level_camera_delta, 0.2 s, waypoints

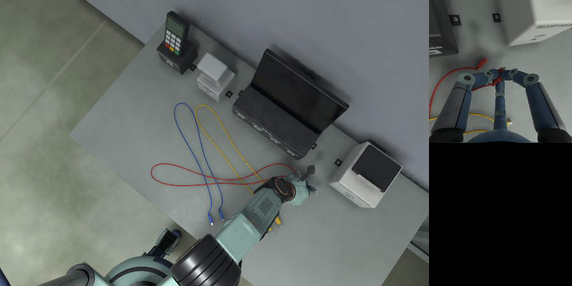R 282 1119 41, 58 81 10, 22 -4 -97, 7, tips 0 -13 146, 8 4 144, -12 6 146. Base. Camera 1199, -2 99 17, 100 2 0

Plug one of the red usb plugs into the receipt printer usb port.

R504491496522493513493t500508496i496497498m507492495 B500500500
